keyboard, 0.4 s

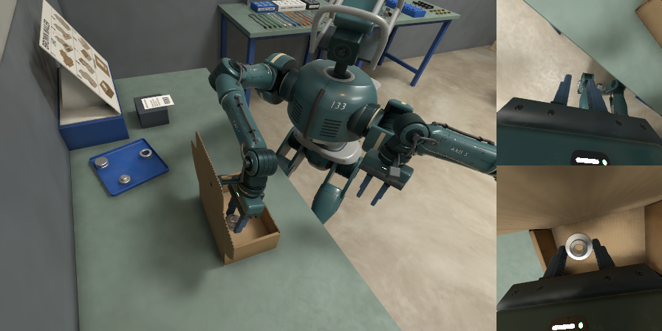R 17 637 422, -24 97 -11, -38 1 93, 49. L 371 558 464, -13 98 -16, -77 0 64, 30. Base. Camera 717, 6 71 70, 100 -9 0

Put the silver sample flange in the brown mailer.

R> a2 f53 s1 x10
